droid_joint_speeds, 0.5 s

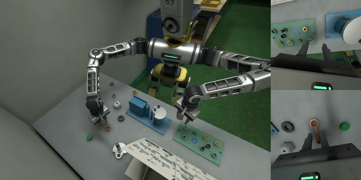R joints 97 42 -113 74 -80 74 -39, 534 -286 57, 0 0 -100, 93 -36 0, 26. L joints 118 40 -119 116 -75 72 37, 386 150 132, 0 0 -100, -53 -85 0, 45. Torso joints 348. Base. Camera 786 74 764, -60 -29 -75, -38 92 -5

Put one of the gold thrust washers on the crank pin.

[0.00, 0.00, 0.00, 0.00, 0.00, 0.00, 0.00, 0.77, -0.13, 0.60, -0.18, 0.01, -0.33, 0.01, -0.24, 0.59, -0.001, 0.000, 0.000, 0.000]
